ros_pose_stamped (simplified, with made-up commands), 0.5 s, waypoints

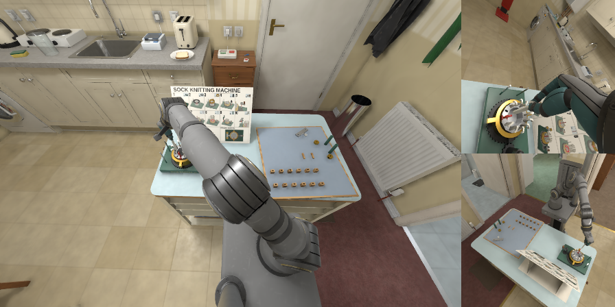R 427 417 228, 0 -2 -100, 65 76 -1, 0, tips 13 33 104, 14 44 106, 5 38 53. Base. Camera 12 161 698, 58 1 -81, 2 -100 0
pose: {position: {x: 0.4273, y: 0.4168, z: 0.2278}, orientation: {x: 0.348, y: 0.937, z: -0.007, w: 0.004}}
gripper: {position: 0.0000}
thumb: {thumb_x: 0.0131, thumb_y: 0.0330, thumb_z: 0.1045}
index: {index_x: 0.0143, index_y: 0.0436, index_z: 0.1055}
middle: {middle_x: 0.0050, middle_y: 0.0382, middle_z: 0.0532}
base: {forward: 0.0000, left: 0.0000, turn_left: 0.000}

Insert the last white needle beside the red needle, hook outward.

pose: {position: {x: 0.4292, y: 0.4285, z: 0.1732}, orientation: {x: 0.309, y: 0.951, z: -0.003, w: 0.000}}
thumb: {thumb_x: 0.0141, thumb_y: 0.0385, thumb_z: 0.1030}
index: {index_x: 0.0148, index_y: 0.0381, index_z: 0.1040}
middle: {middle_x: 0.0050, middle_y: 0.0382, middle_z: 0.0531}
